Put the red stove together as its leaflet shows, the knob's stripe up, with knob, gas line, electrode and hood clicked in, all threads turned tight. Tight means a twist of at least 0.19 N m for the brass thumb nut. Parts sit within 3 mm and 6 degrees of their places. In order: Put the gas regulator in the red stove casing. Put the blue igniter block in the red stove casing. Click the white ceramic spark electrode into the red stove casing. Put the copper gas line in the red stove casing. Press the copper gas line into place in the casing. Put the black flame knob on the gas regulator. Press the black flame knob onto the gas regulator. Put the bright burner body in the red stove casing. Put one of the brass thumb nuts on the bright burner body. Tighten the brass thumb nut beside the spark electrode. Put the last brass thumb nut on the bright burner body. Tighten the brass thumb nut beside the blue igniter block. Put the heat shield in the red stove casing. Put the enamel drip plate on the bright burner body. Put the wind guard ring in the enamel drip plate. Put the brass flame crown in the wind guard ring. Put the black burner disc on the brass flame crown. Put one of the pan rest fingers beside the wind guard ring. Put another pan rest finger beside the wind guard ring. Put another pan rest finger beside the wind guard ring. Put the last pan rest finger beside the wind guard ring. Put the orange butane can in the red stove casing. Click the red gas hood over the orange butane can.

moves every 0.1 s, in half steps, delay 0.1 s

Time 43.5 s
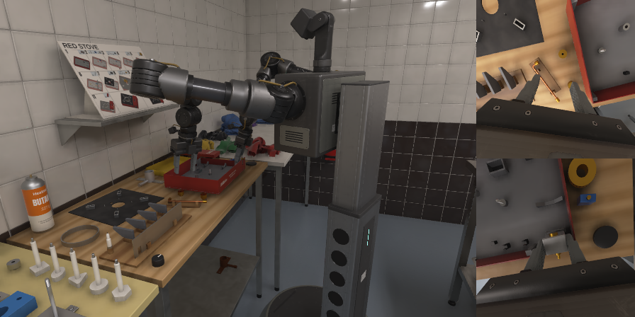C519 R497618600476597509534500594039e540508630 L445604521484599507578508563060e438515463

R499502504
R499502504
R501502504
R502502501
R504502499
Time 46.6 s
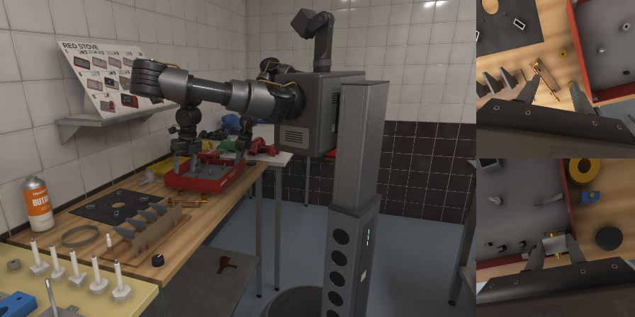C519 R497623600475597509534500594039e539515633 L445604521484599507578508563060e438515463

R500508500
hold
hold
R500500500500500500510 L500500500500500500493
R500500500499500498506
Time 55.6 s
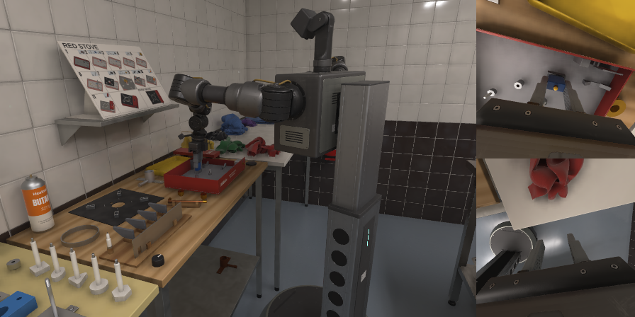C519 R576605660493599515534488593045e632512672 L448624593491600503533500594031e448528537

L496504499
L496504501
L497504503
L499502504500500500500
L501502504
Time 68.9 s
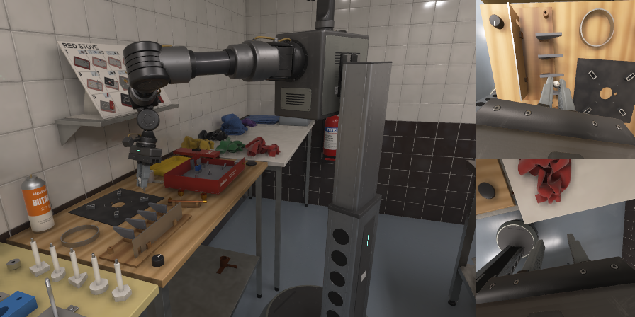C519 R576573660493599515534488593045e632481672 L420600482483596479425502566011e441504447

L546498631507556504500
L546506633506554507500
L543510629505552509500
L541514630503550510500
L541518630501548510500e484516631
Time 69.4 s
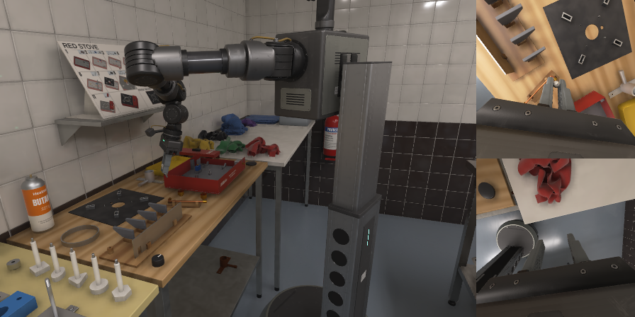C519 R576573660493599515534488593045e632481672 L431600514471596494463495593011e434506472

L541524630501548512500e491514635
L539526630500548515500e503520640
L536528627500544515500
L536530627498542515500
L532530618498540515500
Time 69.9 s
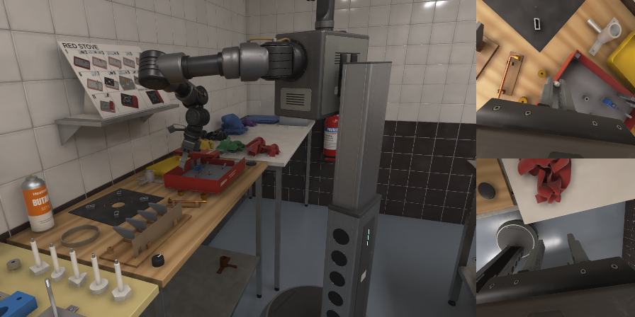C519 R576573660493599515534488593045e632481672 L441607546461592506503494600011e435512505

L530530610498538515500
L525530593497530513500
L519528578497524511500
L513530557498518509500e524522550
L507530535500512506500e519522530
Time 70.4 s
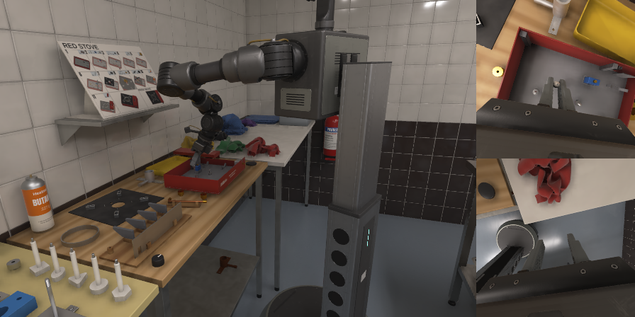C519 R576573660493599515534488593045e632481672 L447614570454587515530499595011e443519526

L504522515501506502500e512514515
L501510504
hold
hold
hold
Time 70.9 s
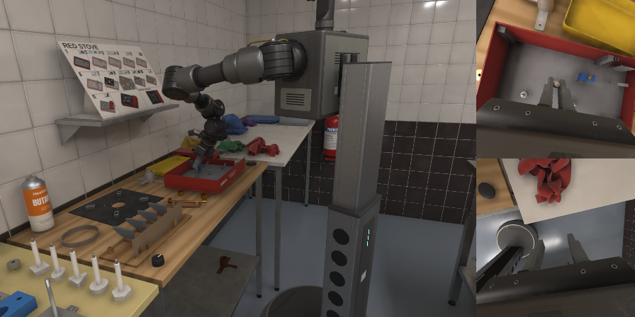C519 R576573660493599515534488593045e632481672 L448618574453587517534500594011e444521528

L500500500
L499504498
L501508498
L501510498
L500510500501500502500
L500512500
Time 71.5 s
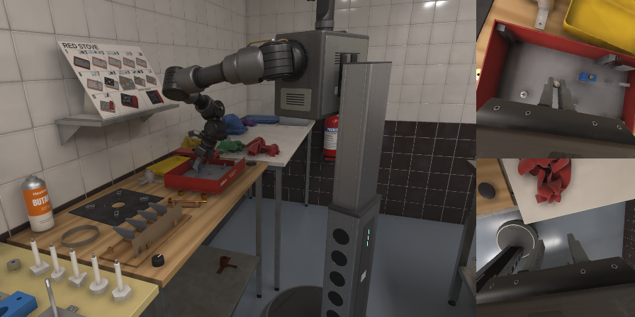C519 R576573660493599515534488593045e632481672 L448619573453587517534500594011e444522528

L500512500
L500510500
L500510500
L500510500
L500514500
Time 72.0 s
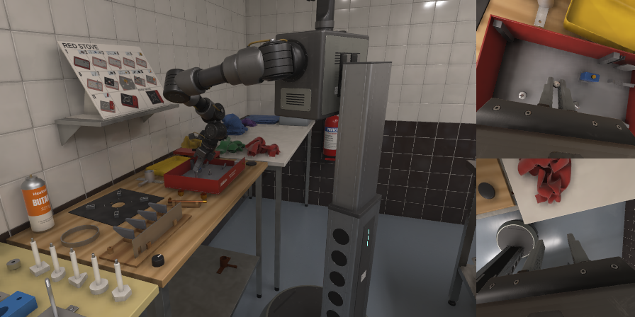C519 R576573660493599515534488593045e632481672 L448622573453586517533500594011e445525528

L500512500
L500512500
L500510500
L499510498
L499512498
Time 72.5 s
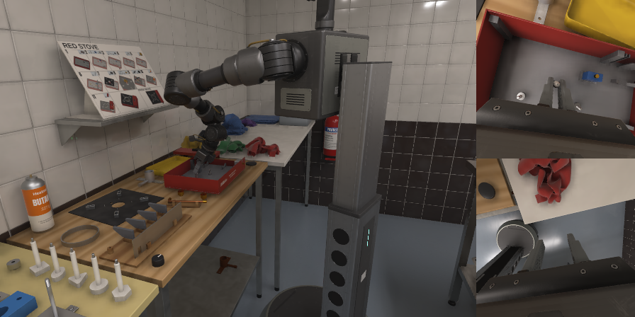C519 R576573660492599515534488593045e632481672 L448624573452586517533500594011e445526528

L499514498
L500516500
L500516500
L500518500
L500520500
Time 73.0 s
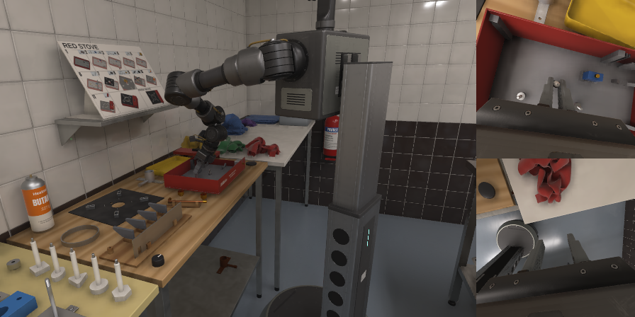C519 R576573660492598516534488593045e632481672 L448624573452586517533500594011e445526528

L500522500
L500524500
L500526500
L500528500
L500530500
L495504504500500500500
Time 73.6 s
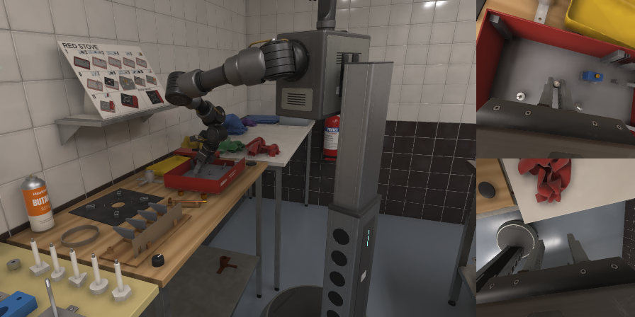C519 R576573660492598516534488593045e632481672 L448624573451585518533500594011e445527528

L498504501499500496500
hold
hold
hold
hold
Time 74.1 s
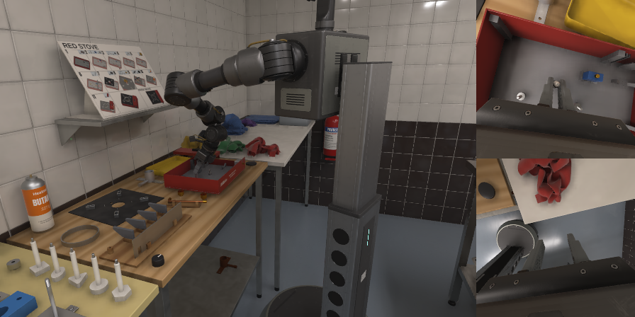C519 R576573660492599515534488593045e632481672 L448624573452586517533500594011e445527527

L498502501500500500500
hold
hold
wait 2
L498502501500500500511
hold
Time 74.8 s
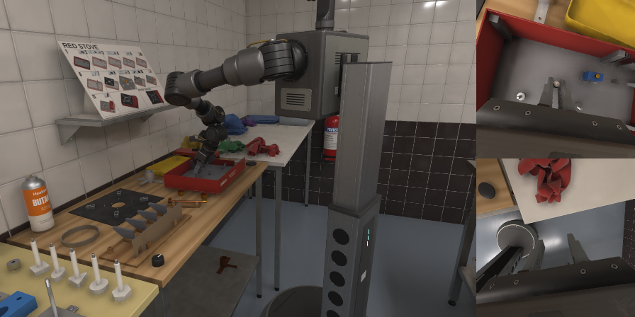C519 R576573660492599515534488593045e632481672 L448624573452586517533500594011e445527528

hold
hold
L504488499499500498500
L511466495
L518440489499500498500
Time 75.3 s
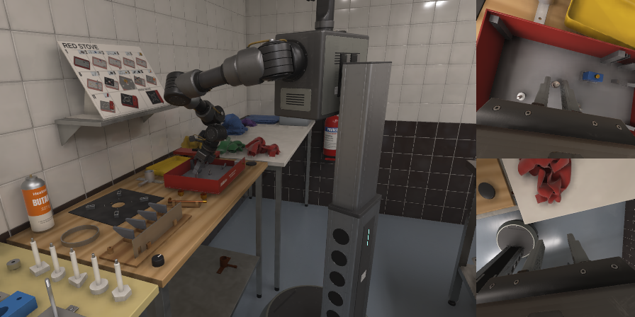C519 R576573660493599515534488593045e632481672 L448622573452586517533500594022e445525527

L523420477499500496500e493422514
L520418451496496493500e489394511
L510436408490490486500e476404473
L501464373485486477500e459438416
L492490355481484468500e450468370
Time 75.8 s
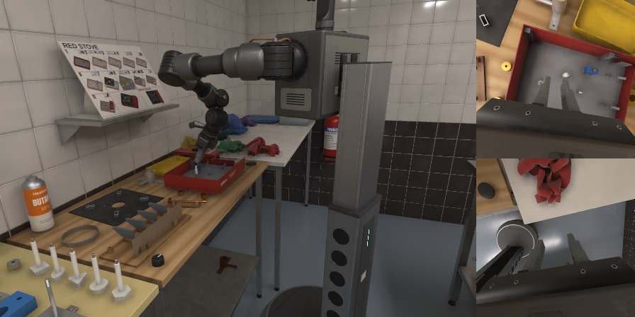C519 R576573661492599515534488593045e632481672 L452606558460591511529502596022e440506522

L483514353479482462500e453498343
L480536356478480458500e466522335
L479550369481478460500e481528354
L483558384483480467500
L485556400485484477500
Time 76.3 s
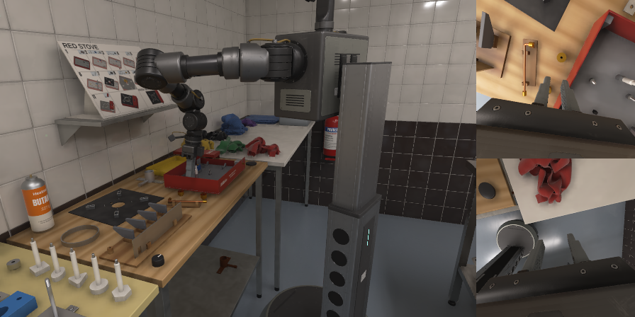C519 R575573660493599515534488593045e632481671 L447614525490599491515510598022e433509487

L489554412489486484500e508546421
L491548428493488489500
L493546442494492493500
L495536466497496497500
L498518484
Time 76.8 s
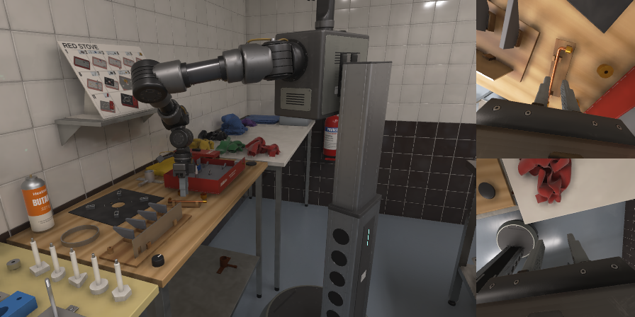C519 R576573660493599515534488593045e632481672 L445626508500599484508516598022e434518475

hold
L502498501500500500500
hold
L500502500
L499510498
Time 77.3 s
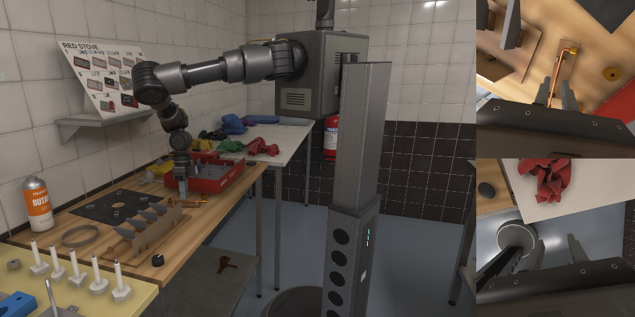C519 R576573660493599515534488593045e632481672 L445627508500599484507516598022e434518474

L501520498501500502500
L501524498
L501522498
hold
hold
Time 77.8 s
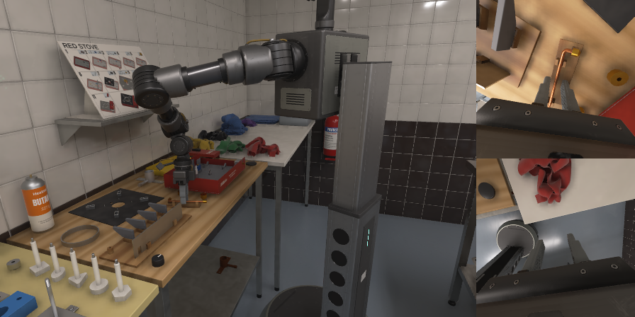C519 R576573660493599515534488593045e632481672 L446631507499599484507516599022e435521475

L500500500
hold
hold
L500500500500500500478
hold
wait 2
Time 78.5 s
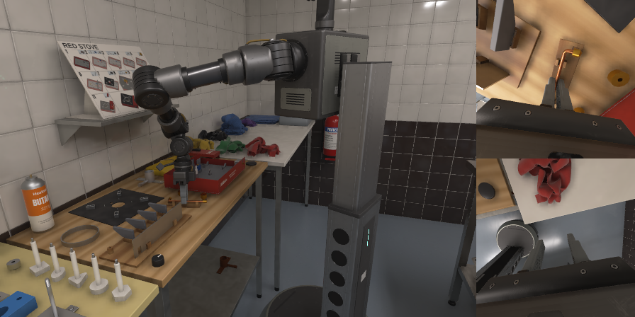C519 R576573660493599515534488593045e632481672 L446631507499599484507516599005e435521475

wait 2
L500488500
L502466501
L511444516502492499500
L526434541504482499500
L541430566505470496500
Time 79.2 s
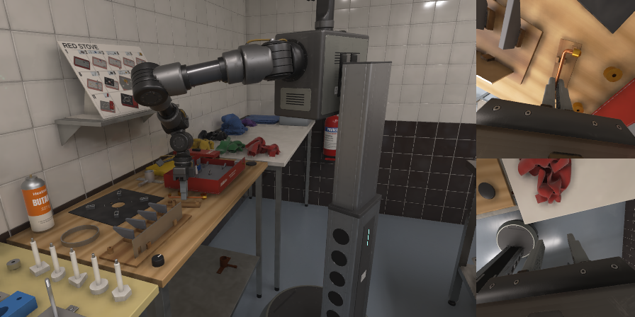C519 R576573660493599515534488593045e632481672 L447624509500599486504514599005e434517474

L553428587505462495500e491468560
R501502502 L556432601505454495500e494470576
L558444608503450495500e497476588
L559460612501444496500e502486601
L561482616499440496500
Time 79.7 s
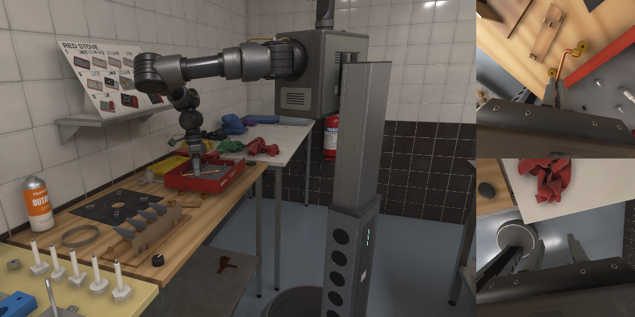C519 R576573660493599515534488593045e631481672 L460608532507599491469511594005e433510493

L561500618497436497500
L563514618496434499500
L568526612496434501500
L568528600496438501500
L564528584496444501500e540536587
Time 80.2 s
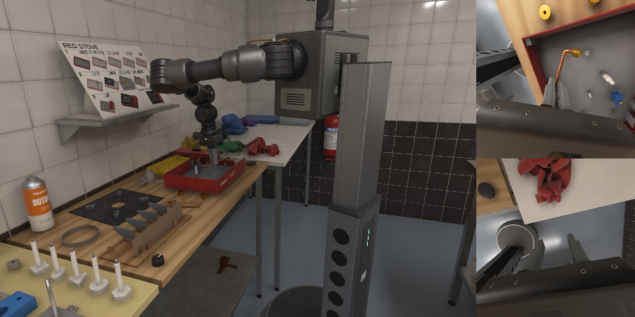C519 R576573660493599515534488593045e632481672 L475610560513599493425514564005e440518520

L559526571496452501500e539530574
L548528555496460501500e534530557
L533534537498474499500e526532536
L516530522500484500500
L506518509
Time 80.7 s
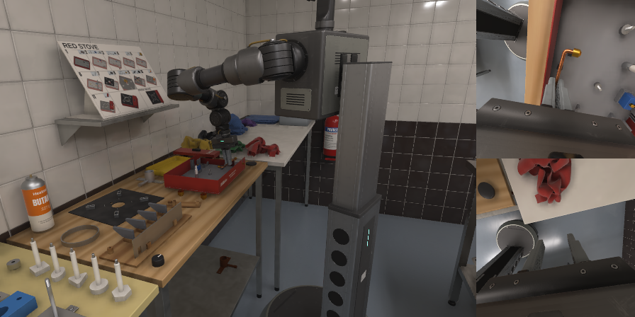C519 R576573661492599515534488593045e632481672 L487618575515599494408516535005e448525533

hold
hold
hold
L502500499
L500502500
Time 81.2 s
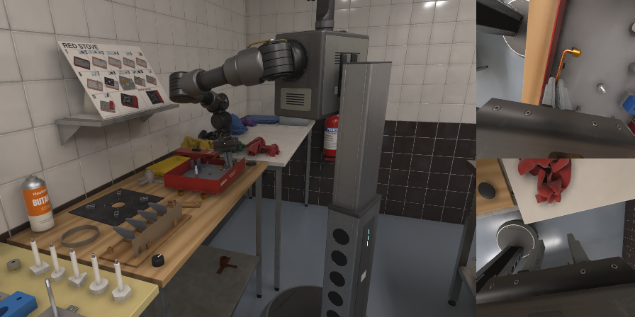C519 R576573660493599515534488593045e632481672 L488619575514599495407515533005e448526533

L499506498499502498500
L499510498
L499512498
L500512500
L500510500
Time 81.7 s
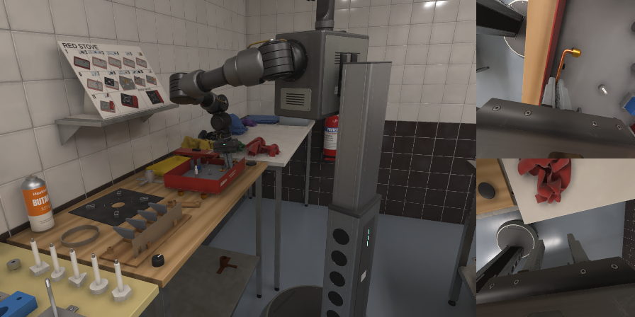C519 R576573660493599515534488593045e632481672 L488621575515599494407516534005e448527533

L500510500
L500512500
L500512500
L500512500
L499512498
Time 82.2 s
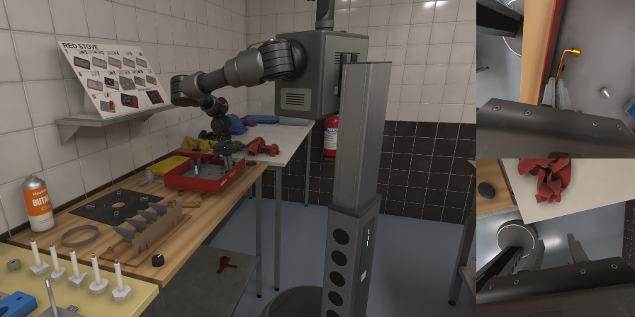C519 R576573660493599515534488593045e632481672 L488624575515599494407516534005e449529533

L499512498
L500512500
L500512500
L500512500
L500510500
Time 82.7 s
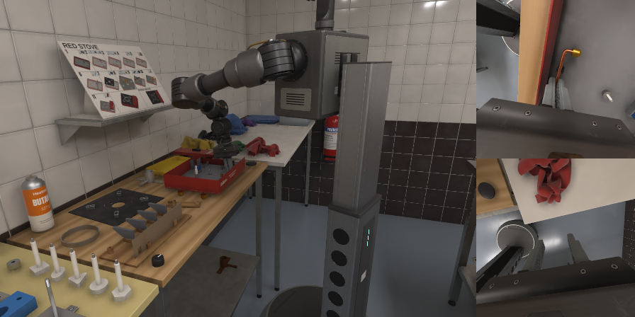C519 R576573660493599515534488593045e632481672 L488627575515599494407516534005e450531533

L500510500
L500500500
hold
hold
hold
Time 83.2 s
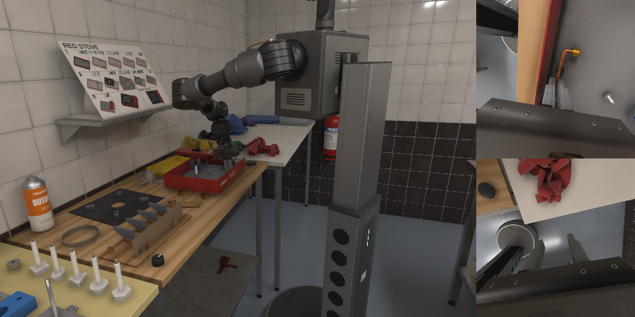C519 R576573660493599515534488593045e632481672 L488628575515599494407516534005e450532533

hold
hold
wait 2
L501500498
L501502496
L503502495
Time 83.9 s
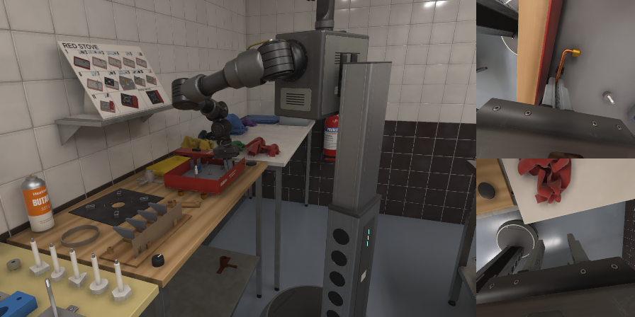C519 R576573660493599515534488593045e632481672 L488628575515599494407516534005e450532533

L500504494
L498504494
L495504497
L494502500
L495502504
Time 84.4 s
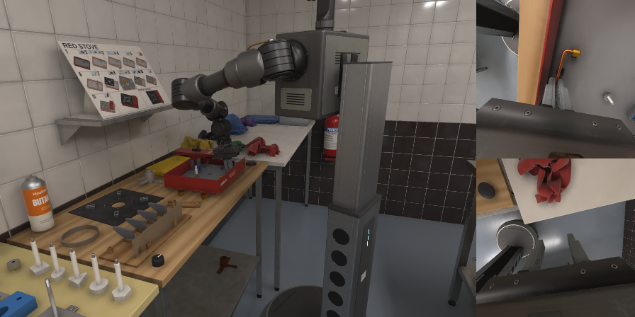C519 R576573660493599515534488593045e632481672 L487628574515599494407516534005e449532532

L500500506
L504500507
L507502504
L506500500
L505500496
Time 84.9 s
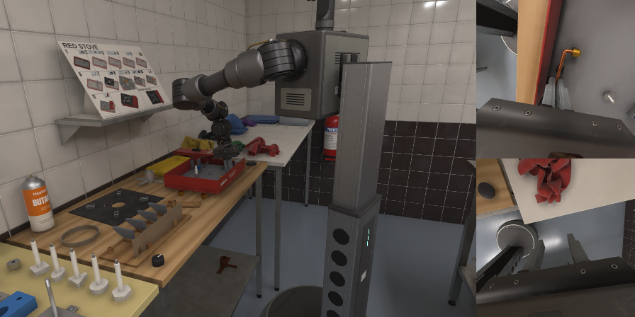C519 R576573660493599515534488593045e632481672 L488628576515599494407516534005e450532533

L505502495
L502502493
L500502492
L495502491
L495502495
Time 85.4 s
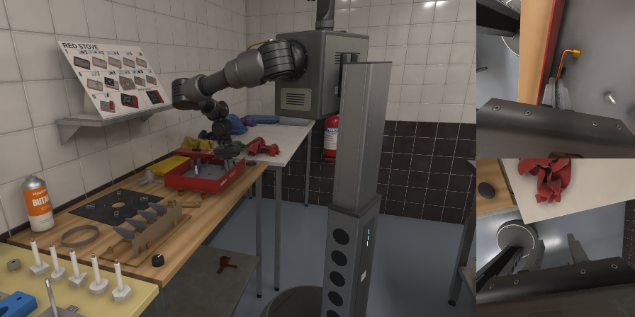C519 R576573660492599515534488593045e632481672 L488627574515599494407516534005e449532532

L496502501
L499502504
hold
hold
hold
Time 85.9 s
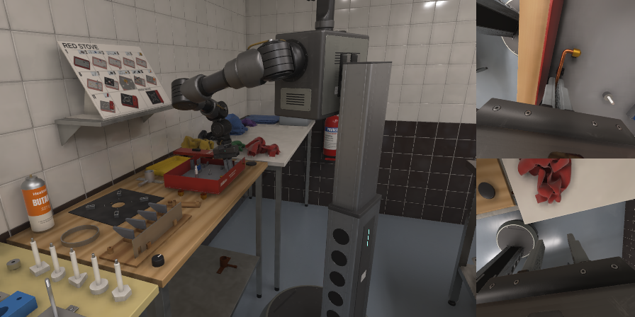C519 R576573660493599515534488593045e632481672 L488628575515599494407516534005e449532532

hold
hold
L500502500
L500504500
L500506500
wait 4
L501506502
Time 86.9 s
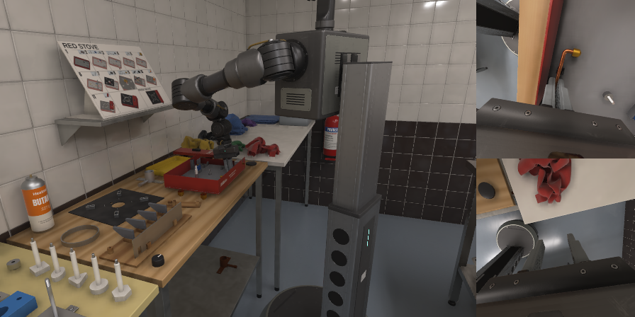C519 R576573660492599515534488593045e632481672 L488628575515599494407516534005e450532532

L502504499
L501506498
L499506498
L498506499
L498506501
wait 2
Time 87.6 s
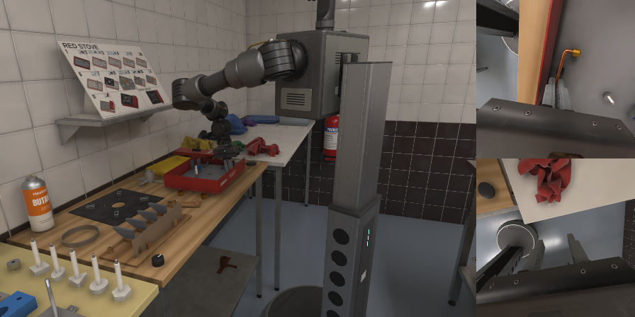C519 R576573660492599515534488593045e632481672 L488628575515599494407516534005e450532532

L497504503
L499506502
L501506504
L502502499
L499500496
L499502496
